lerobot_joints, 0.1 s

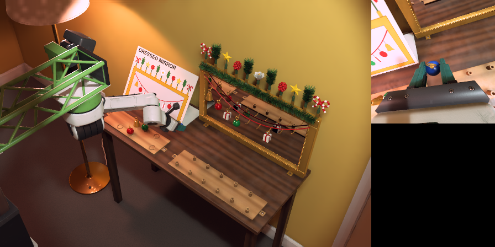R joints -71 58 101 119 -26 -64 132, 823 -2 135, 70 -9 -71, -12 -99 0, 34. Torso joints 429. Base. Camera -277 -994 1545, 55 48 -69, 66 -76 0
{"j1.pos": -71.1, "j2.pos": 58.5, "j3.pos": 100.7, "j4.pos": 119.1, "j5.pos": -25.7, "j6.pos": -64.0, "j7.pos": 131.9, "grip.pos": 36, "t1.pos": 428.9, "forward.pos": 0.0, "left.pos": 0.0, "turn_left.pos": 0.0}

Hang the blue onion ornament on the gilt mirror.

{"j1.pos": -59.2, "j2.pos": 53.4, "j3.pos": 94.5, "j4.pos": 117.6, "j5.pos": -19.5, "j6.pos": -75.0, "j7.pos": 126.1, "grip.pos": 29, "t1.pos": 429.5, "forward.pos": 0.0, "left.pos": 0.0, "turn_left.pos": 0.0}
